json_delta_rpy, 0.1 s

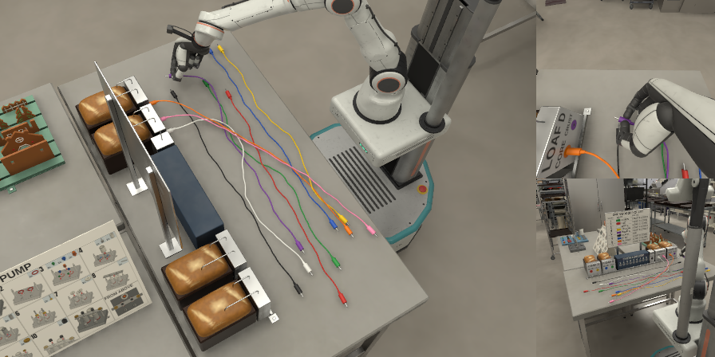R 643 -405 58, 53 19 -82, -27 -88 -38, 0, tips 25 52 154, 26 79 156, 9 64 89, -14 61 79, -31 60 72. Base. Camera 1070 840 1583, -29 -42 -86, -86 51 4

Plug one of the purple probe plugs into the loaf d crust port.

{"arm": {"position": {"x": 7.8, "y": 4.8, "z": -1.4}, "rotation": {"roll": 0.7, "pitch": -1.0, "yaw": 3.8}}}
